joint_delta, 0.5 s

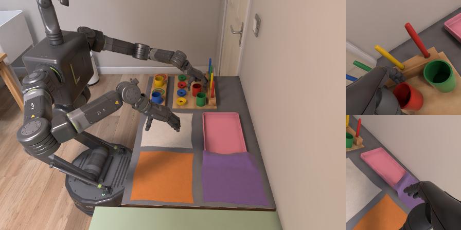R joints 100 61 -86 106 76 -66 33, 531 -262 211, 0 0 -100, 97 26 0, 96, tips 15 -12 123, 21 106 124, 4 106 125, -13 107 122, -28 104 102. L joints 62 30 -53 79 28 -81 55, 640 232 57, -1 0 -100, -94 -34 1, 77, tips 15 -1 124, 24 -93 125, 6 -93 125, -10 -40 66, -21 -39 60. Torso joints 252. Base. Camera 696 -934 891, -13 73 -67, 99 14 -4

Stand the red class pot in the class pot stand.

Rt500500500i500500500m500500500r500500500l500500500 L500501500501499500501487t500494500i500509500m500507500l500500500 B500500500
